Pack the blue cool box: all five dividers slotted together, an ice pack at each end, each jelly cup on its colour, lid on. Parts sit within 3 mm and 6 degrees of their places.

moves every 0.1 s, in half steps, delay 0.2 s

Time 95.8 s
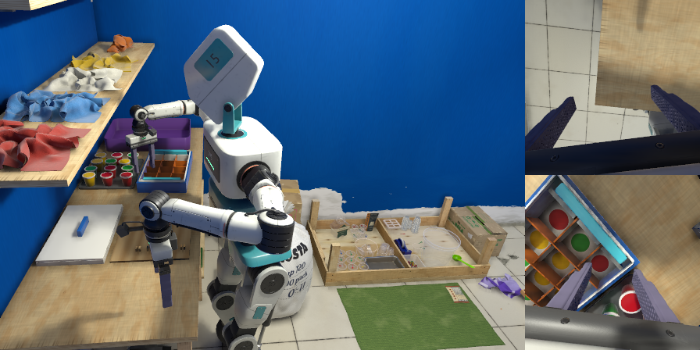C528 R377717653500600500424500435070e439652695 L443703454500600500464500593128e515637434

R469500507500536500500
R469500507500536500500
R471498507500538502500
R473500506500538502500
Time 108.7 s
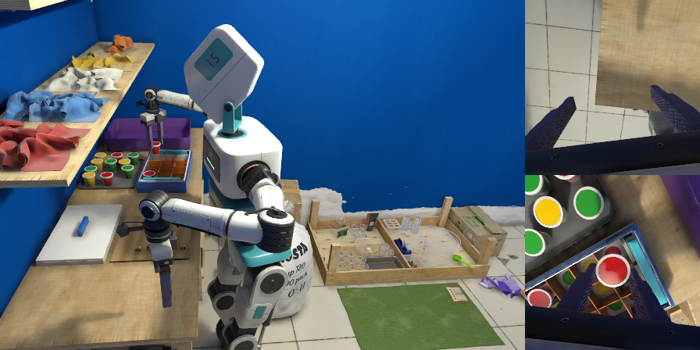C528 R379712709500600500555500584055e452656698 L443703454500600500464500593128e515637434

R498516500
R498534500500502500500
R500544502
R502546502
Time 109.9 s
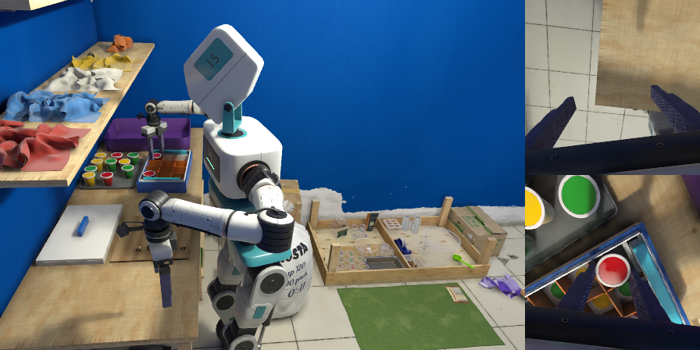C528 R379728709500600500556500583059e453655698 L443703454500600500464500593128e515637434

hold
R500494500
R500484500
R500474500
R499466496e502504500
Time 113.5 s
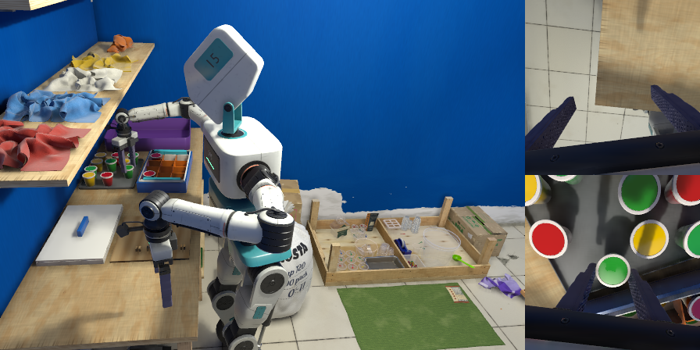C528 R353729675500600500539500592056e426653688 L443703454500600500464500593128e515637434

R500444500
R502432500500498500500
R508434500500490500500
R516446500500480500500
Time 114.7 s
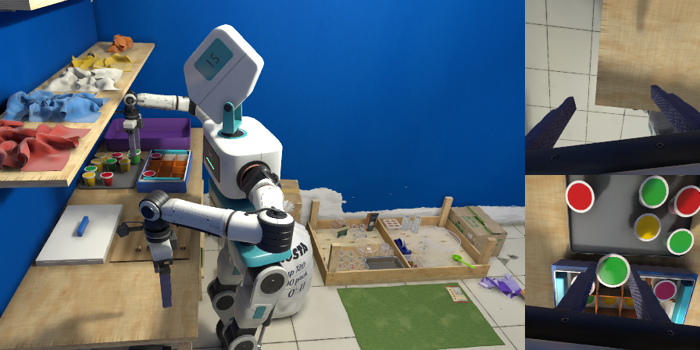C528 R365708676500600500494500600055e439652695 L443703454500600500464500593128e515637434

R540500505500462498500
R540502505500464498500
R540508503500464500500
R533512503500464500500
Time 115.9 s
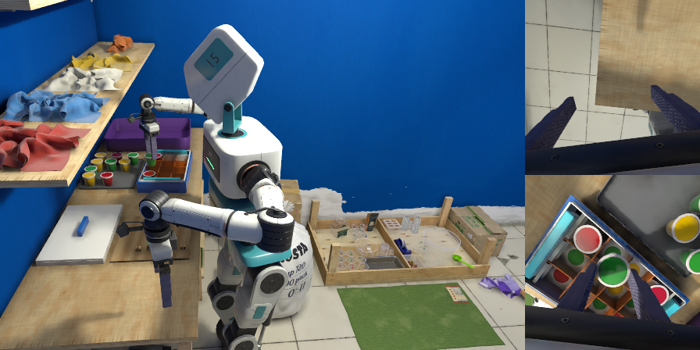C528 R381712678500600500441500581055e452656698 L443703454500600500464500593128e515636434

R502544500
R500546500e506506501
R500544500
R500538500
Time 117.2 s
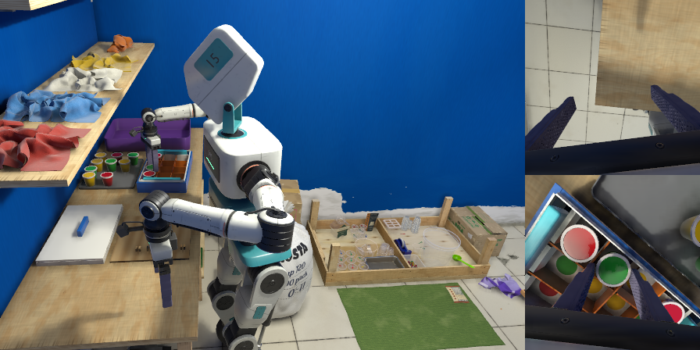C528 R381728678499600500441500581060e453656698 L443703454500600500464500593128e515637434

R500474498
R496466501
R477458509
R453458517500498498500
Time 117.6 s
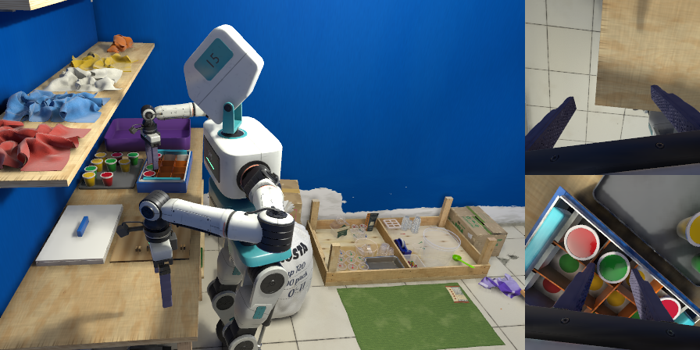C528 R381722678499600500441500581060e453656698 L443703454500600500464500593128e515637434

R430472524
R414490530500500500509
R409500535
R409502535
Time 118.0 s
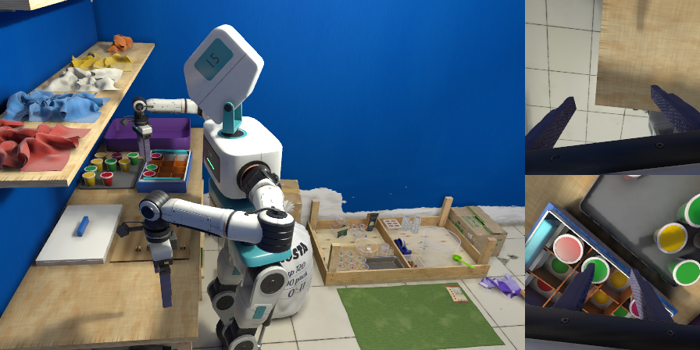C528 R367716683501600499441501580060e441654695 L443703454500600500464500593128e515637434

R411508532
R415516531502498502500
R440528524e442492460
R466536514
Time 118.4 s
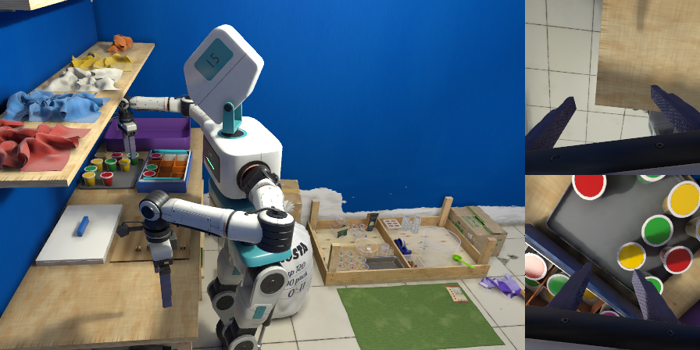C528 R348718690501600499440501580069e422651686 L443703454500600500464500593128e515637434

R486526509
hold
hold
hold
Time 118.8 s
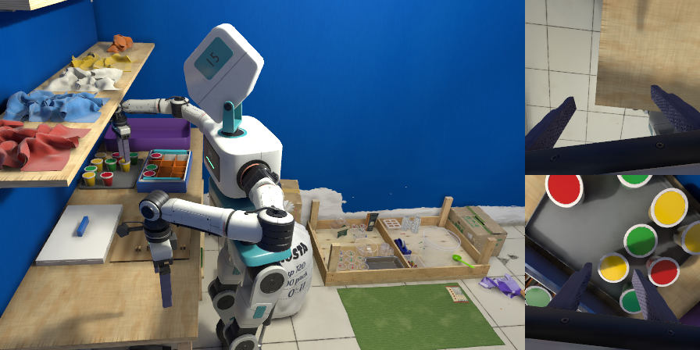C528 R343723692500600500440500580069e418651683 L443703454500600500464500593128e515636434

R500512500500500500497
R500524502
R500528502
R500526500500500502497
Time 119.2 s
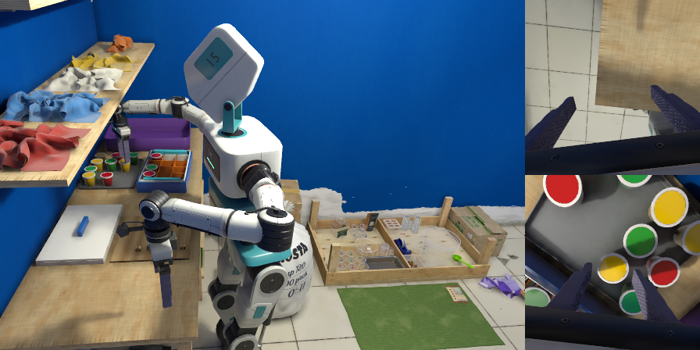C528 R343725692500600500440500580066e418652683 L443703454500600500464500593128e515636434

R502516500
hold
R500500500
R500500500500500500497
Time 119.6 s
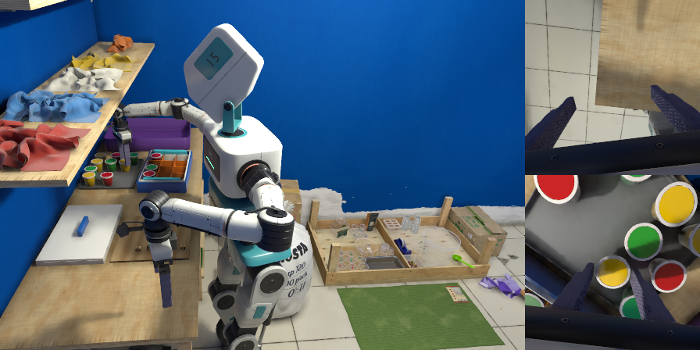C528 R344729692499600500440499580063e418652683 L443703454500600500464500593128e515636434

hold
R500500500500500500497
hold
R500500500500500500497
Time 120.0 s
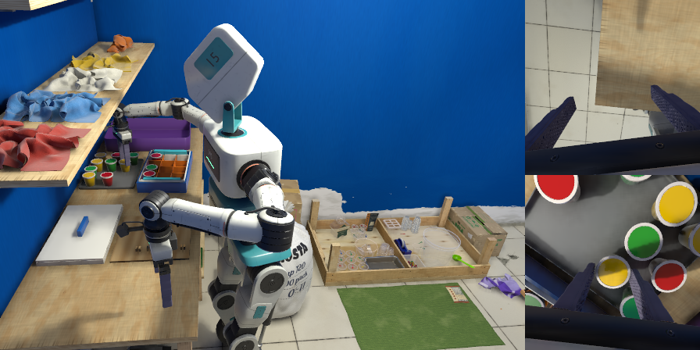C528 R344729692499600500440499580057e418652683 L443703454500600500464500593128e515636434

hold
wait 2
R500484500
R500464500
R498444498
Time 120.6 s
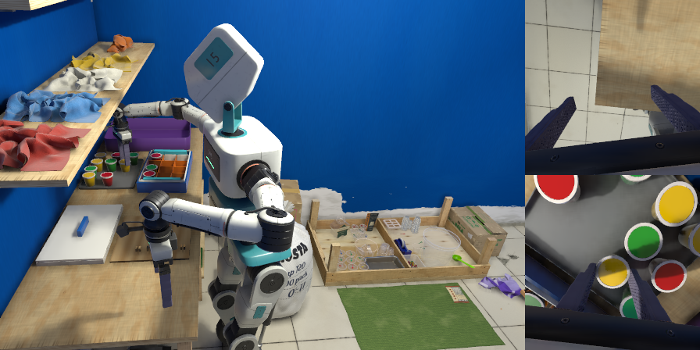C528 R344728692500600500440500580056e418652683 L443703454500600500464500593128e515636434

R504430499
R525426501
R552432505500496498500
R581456506500494498500
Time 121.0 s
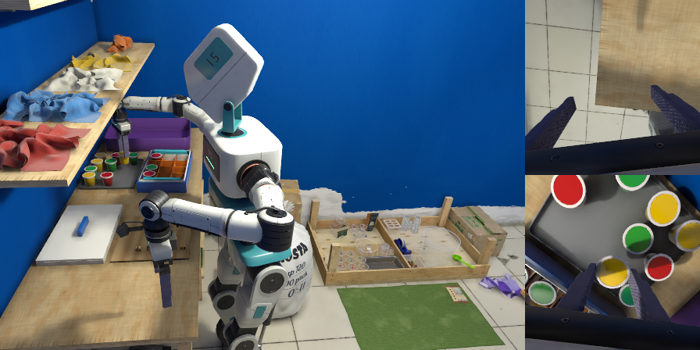C528 R346714692499600500440499580056e421650685 L443703454500600500464500593128e515636434

R602482506500494500500
R612496508500494498500e603534547 Le500502500
R608502506498494498500e598540533
R584518502498494498500
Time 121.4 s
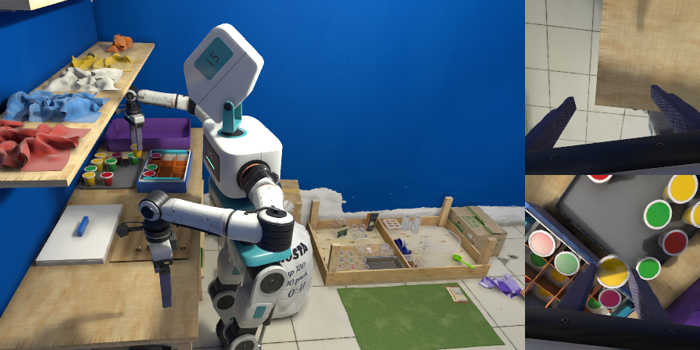C528 R366707693499600501436499577056e440653695 L443703454500600500464500593128e515636434

R556528502
R527520500
R508508500
hold
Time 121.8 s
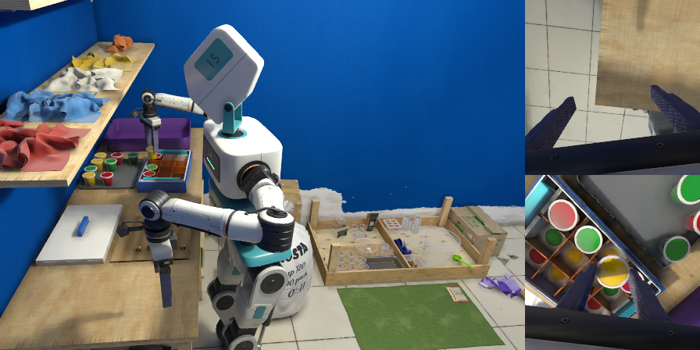C528 R379711694499600500434499575056e453658698 L443703454500600500464500593128e515636434

hold
R500516500
R500534500
R500544500500498500500
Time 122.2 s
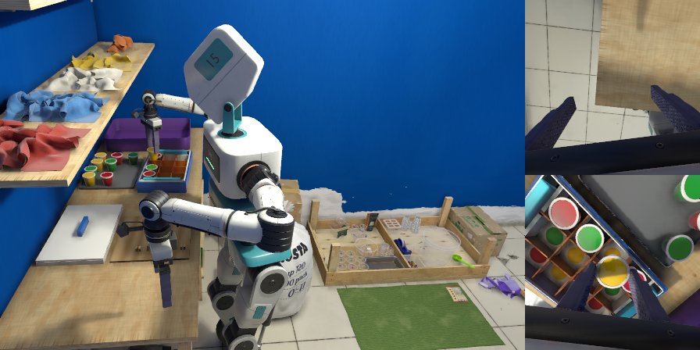C528 R379713694500600500434500575056e453658698 L443703454500600500464500593128e515636434

R502548500
R502544500
R500536500e502506500
R500528500e496508499
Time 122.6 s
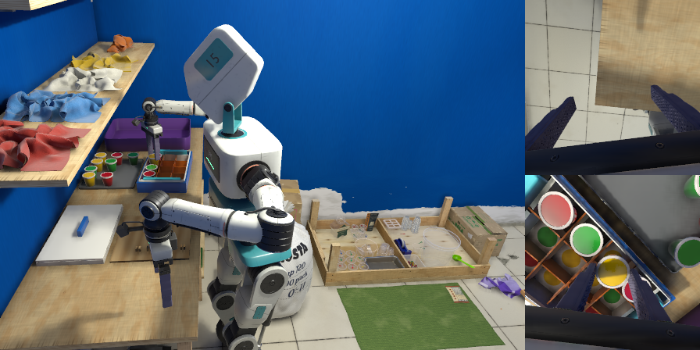C528 R379723694500600500434500575056e454658698 L443703454500600500464500593128e515636434

R500522500500500500504
R500512502
hold
R500500500
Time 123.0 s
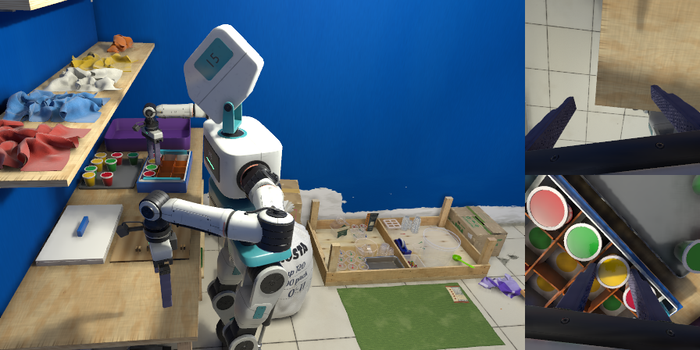C528 R379728694500600500434500575056e454659698 L443703454500600500464500593128e515636434

hold
hold
R500500500
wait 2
R500492500
R500484500
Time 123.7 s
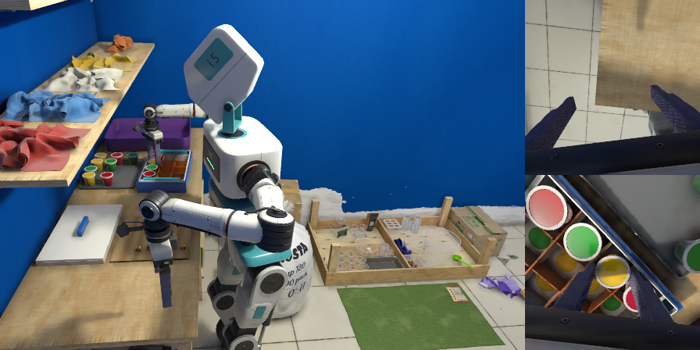C528 R379728694500600500434500575060e454659698 L443703454500600500464500593128e515636434

R500474500
R497466497500502500500
R482458484500506500500
R462456470500512500500
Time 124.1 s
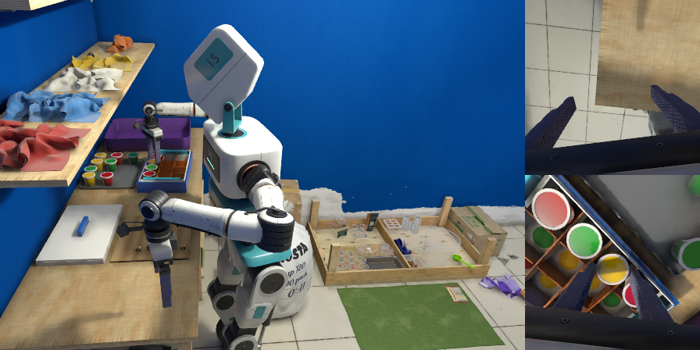C528 R379723693500600500434500575060e454658698 L443703454500600500464500593128e515636434

R442472454500520500500
R432492442500524500509
R427500439500526500500
R425500439500526500500
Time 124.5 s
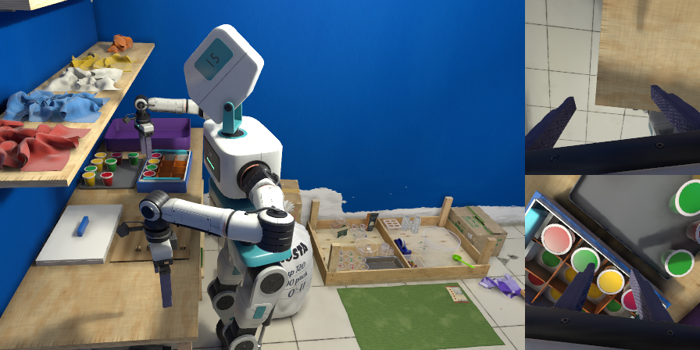C528 R368716684500600500445500583060e442655696 L443703454500600500464500593128e515636434

R425500439500526500500
R426500437500526500500
R427500439500526502500
R427500439500526502500e428482444
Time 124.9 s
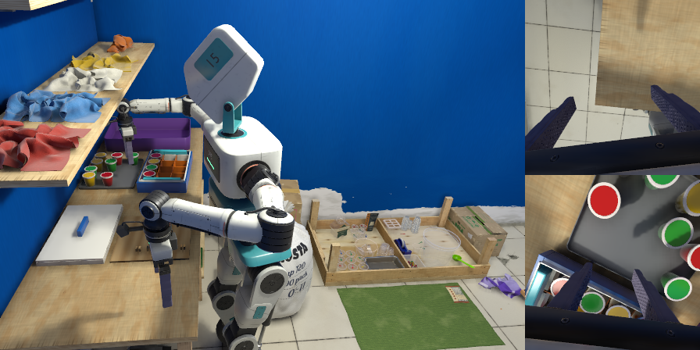C528 R351717671501600500463501593069e424650687 L443703454500600500464500593128e515636434

R427506439500526502500e433480439
R430512444500524502500
R452526462500520502500
R475534479500514502500
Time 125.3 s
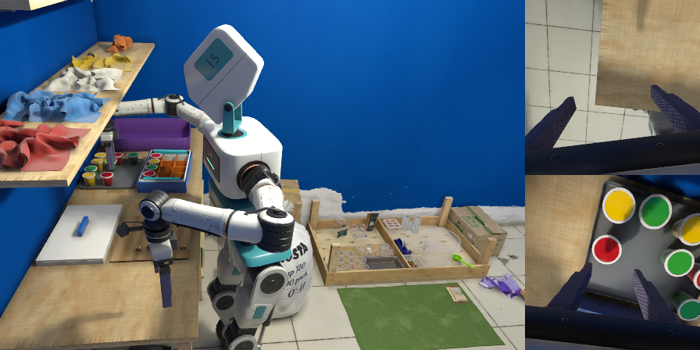C528 R336718658501600500481500598069e408647674 L443703454500600500464500593128e515637434

R490524494
hold
R500500500
R500498500500500500500
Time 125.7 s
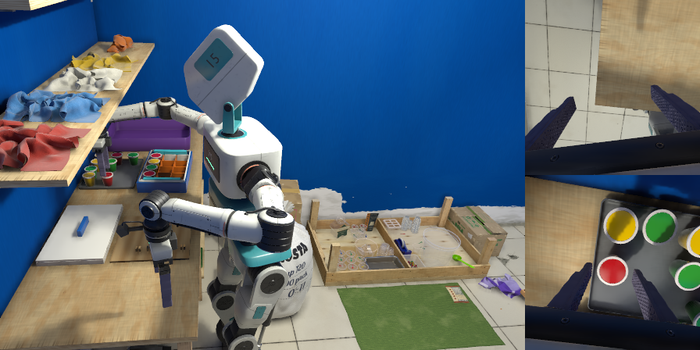C528 R332723655500600500488500599069e405648670 L443703454500600500464500593128e515636434

hold
hold
R500512500500500500497
R500524502
R500530502
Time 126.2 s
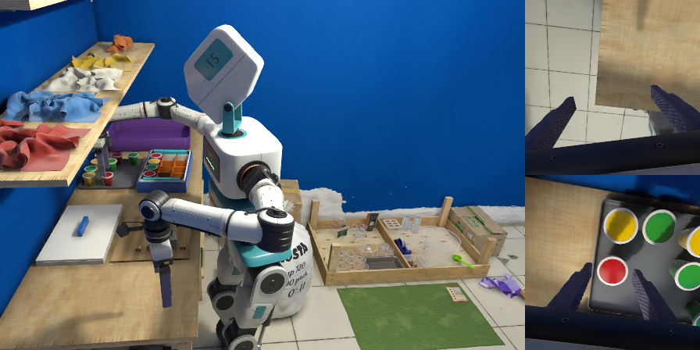C528 R332723655500600500488500599069e405649670 L443703454500600500464500593128e515636434

R498528500
R500516500
R500504500500500500497
hold
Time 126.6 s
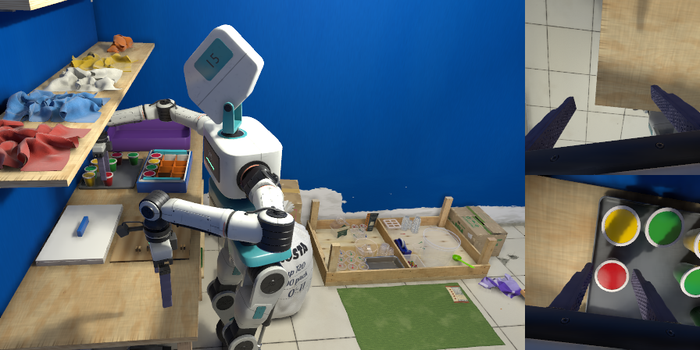C528 R332729655500600500488500599066e405650670 L443703454500600500464500593128e515637434

R500500500500500500497
hold
R500500500500500500497
hold
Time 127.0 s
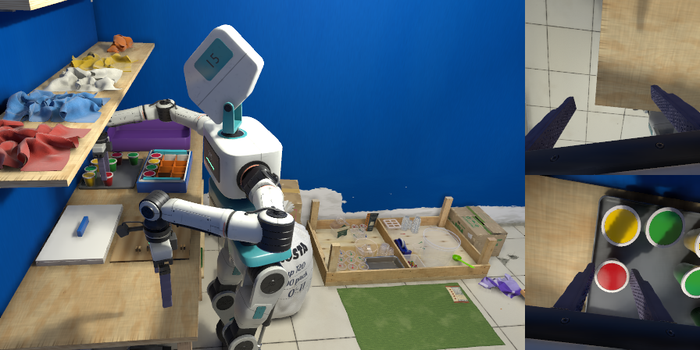C528 R332729655500600500488500599060e405650670 L443703454500600500464500593128e515637434

R500500500500500500497
hold
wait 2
R500484500
R500466500
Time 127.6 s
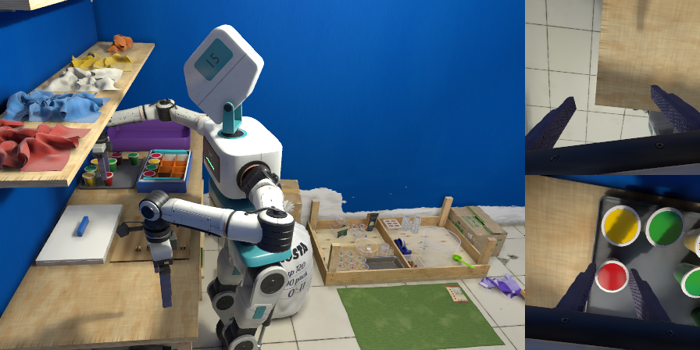C528 R332729655500600500488500599056e405650670 L443703454500600500464500593128e515637434

R500444500
R504430499500502500500
R523426501500506500500
R548432506500510500500
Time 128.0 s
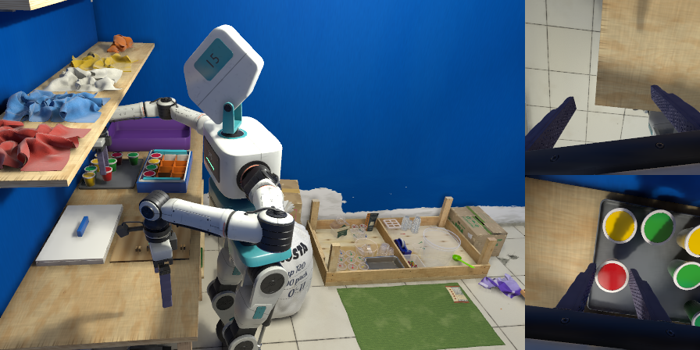C528 R332718655500600500488500599056e406647671 L443703454500600500464500593128e515637434

R576456510500516500500
R597480511500520500500
R607494513500522498500
R609500512498522498500
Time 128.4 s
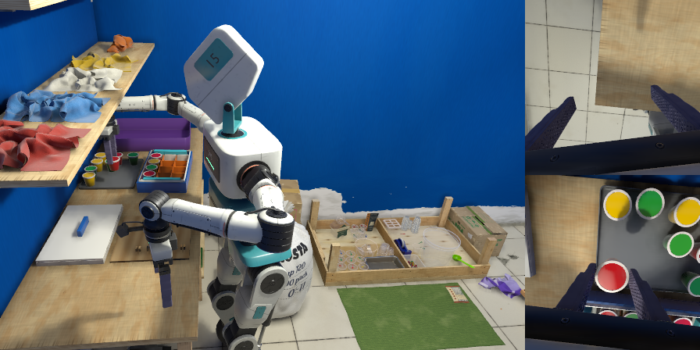C528 R347708657499600501500499600056e418647683 L443703454500600500464500593128e515637434

R609502510498520498500
R609500510500520498500
R609500510499522496500
R609502512499522496500e583540524
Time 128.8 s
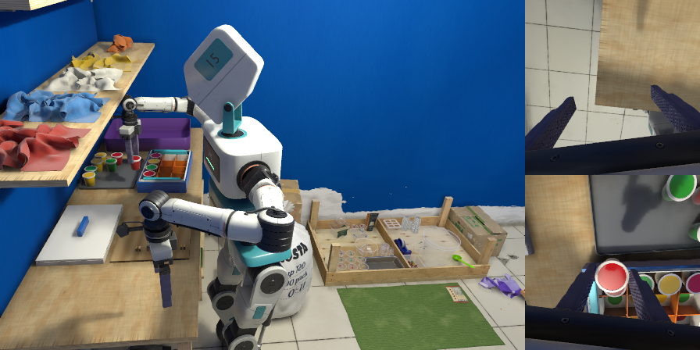C528 R371708659498600500515500599056e437653694 L443703454500600500464500593128e515636434

R609502512500522498500e588542519
R607502511500520498500e591526514
R609502510499520496500e603504512
R605504509499520496500e608488506
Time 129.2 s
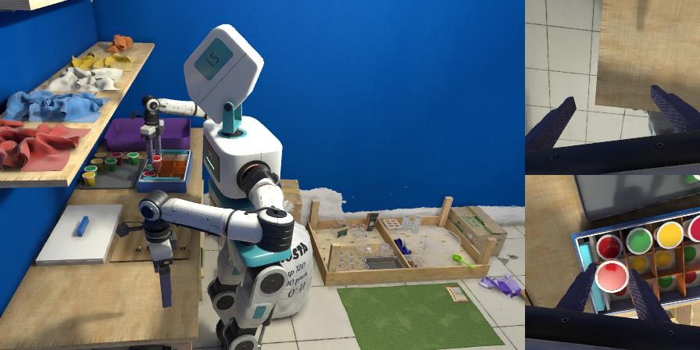C528 R394708661498600500531500595056e457661698 L443703454500600500464500593128e515636434

R582516508500518498500e594480499
R552526505500512498500e565478496
R523518503500506498500e532484497
R506506501
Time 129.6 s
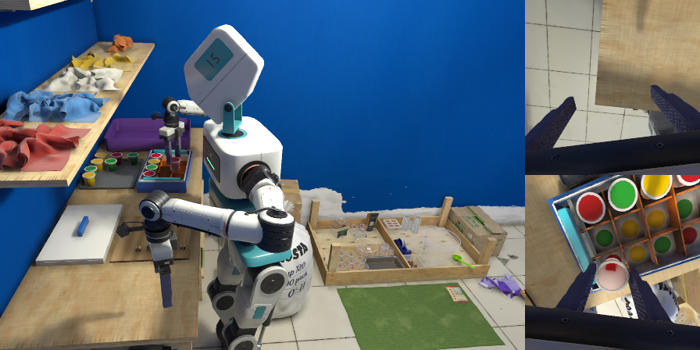C528 R412711663499600500543500590056e477658698 L443703454500600500464500593128e515636434

hold
R500500500500500498500
R500500500
R500504500
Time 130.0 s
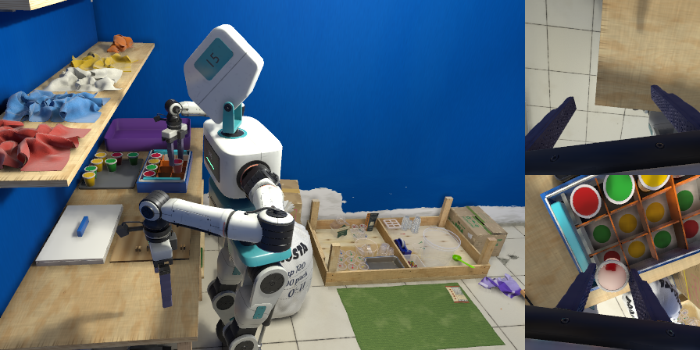C528 R413712663500600500544500590056e478657698 L443703454500600500464500593128e515636434

R500516500
R502530500
R502542500
R500548498
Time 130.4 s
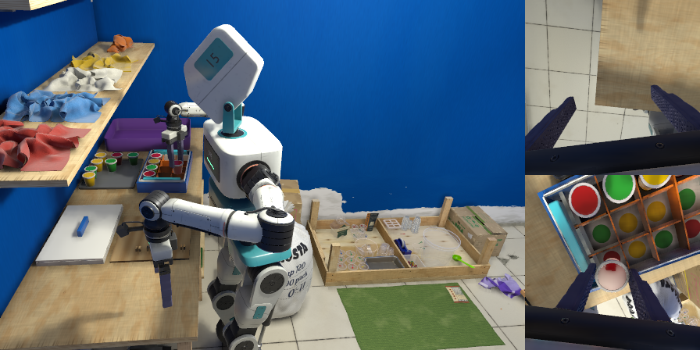C528 R413715663500600500544500590056e479657698 L443703454500600500464500593128e515636434

R500544500e500504498
R500538500
R500528500
R500520500500500500504
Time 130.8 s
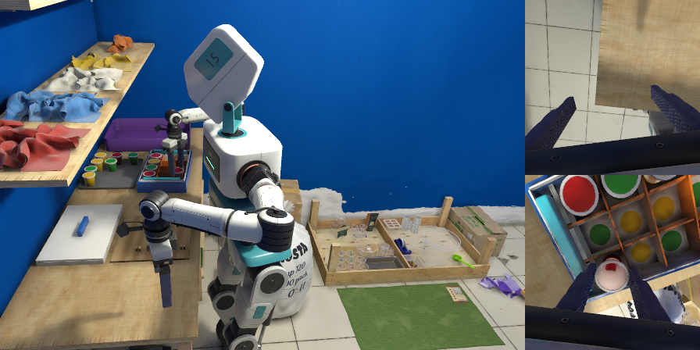C528 R413725663500600500544500590056e479657698 L443703454500600500464500593128e515636434

R500510500
hold
hold
hold
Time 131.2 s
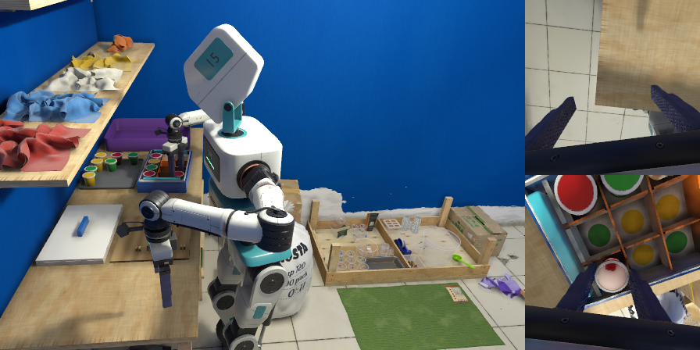C528 R413728663500600500544500590060e479656698 L443703454500600500464500593128e515636434

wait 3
R500492500
R500484500
R500474500
R494466501
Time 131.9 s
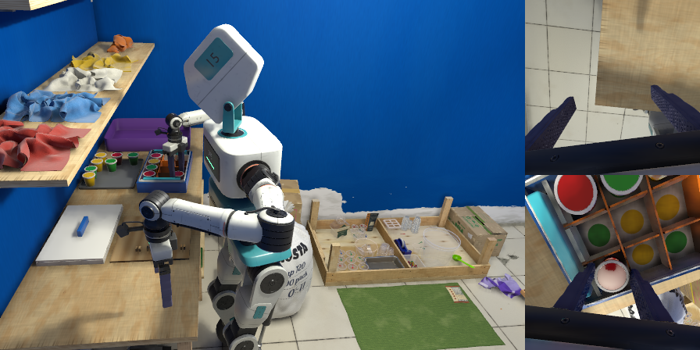C528 R413727663500600500544500590060e479656698 L443703454500600500464500593128e515636434

R472460514500504502500
R445460529501510504500e462504504
R421474540503512505500e446502506
R407492550506514507509e437498504
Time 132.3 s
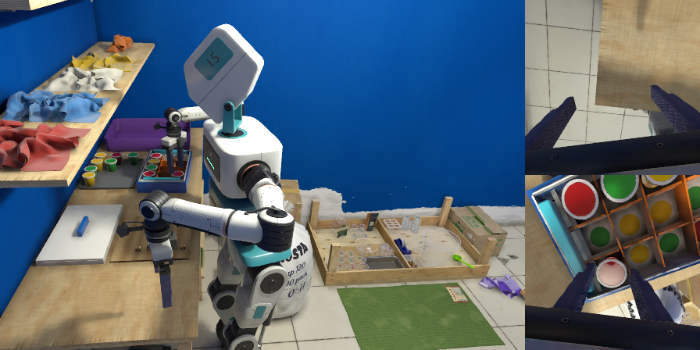C528 R409719665499600500546500589060e475656699 L443703454500600500464500593128e515636434

R399500553506514509500e437492502
R399500553504514509500e436492498
R400500555506516509500e433496495
R400500555506516509500
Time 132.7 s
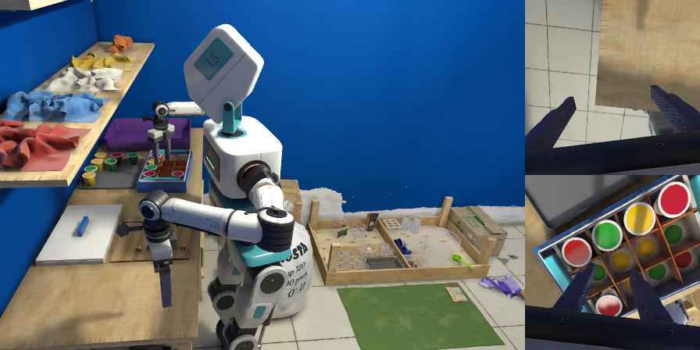C528 R389717676494600504555500584060e461655699 L443703454500600500464500593128e515636434

R400502555508516508500
R399502553508514508500
R399500553508514508500
R400500555508516508500
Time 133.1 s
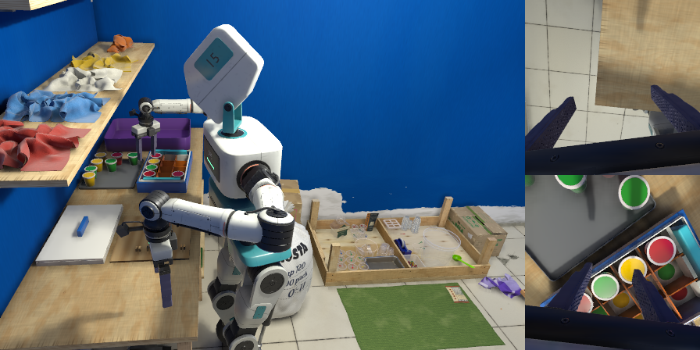C528 R367717688490599508564500576069e445653697 L443703454500600500464500593128e515636434

R400500557508516508500
R402500555508514508500
R407504552508514508500
R412508548508514508500
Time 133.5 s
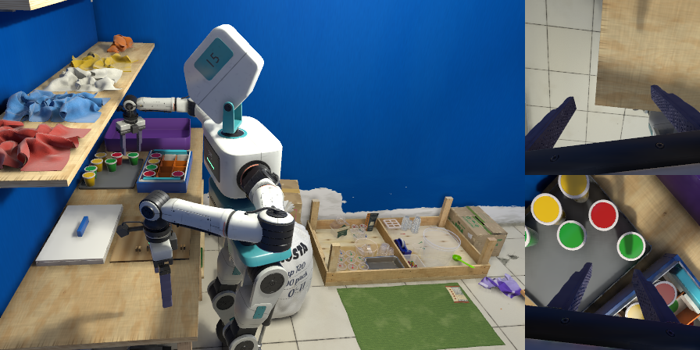C528 R346716700487598514573500569069e427652689 L443703454500600500464500593128e515636434

R431518540508512506500
R453534527508510506500
R475532518507506505500
R490516510
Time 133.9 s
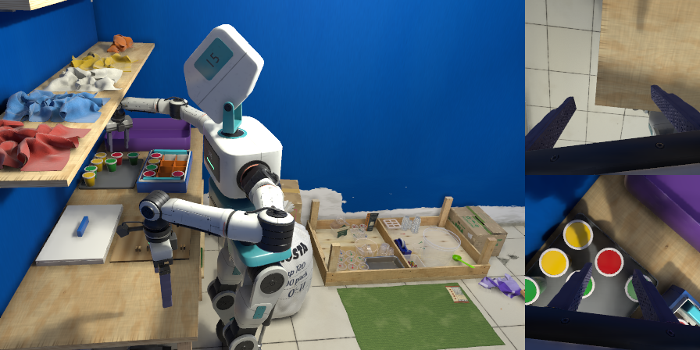C528 R329719709484597519579500561069e412653678 L443703454500600500464500593128e515636434

R497504503
hold
R500500502500500500497
R500508502
